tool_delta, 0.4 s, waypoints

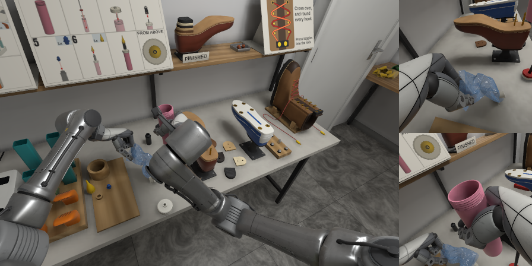R -97 429 479, -69 65 33, 47 4 88, 0, tips 18 43 131, 24 57 132, 6 59 133, -12 73 131. L -213 601 519, 33 92 -21, -52 0 -85, 0, tips 17 -41 135, 18 -57 136, 7 -49 67, -11 -47 60. Base. Camera 713, 5 67 74, 100 -7 0

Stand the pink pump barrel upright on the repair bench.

R500500500t500511496i499494498m500500500r500498499 L493498501500500500501t501485495i502515494m500500500r500501500 B500500500
